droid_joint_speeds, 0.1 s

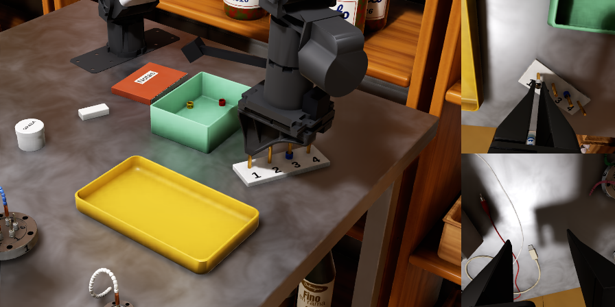R joints 0 30 69 86 89 1, 399 -294 115, -9 2 -100, 2 100 1, 75. L joints 16 49 52 81 90 21, 461 173 45, -4 2 -100, -9 100 2, 9. Camera 956 -425 547, -55 62 -55, 73 68 3

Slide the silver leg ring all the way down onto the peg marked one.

[0.00, 0.00, 0.00, 0.00, 0.00, 0.00, 0.00, 0.00, 0.10, 0.00, -0.02, 0.00, 0.02, 0.93]
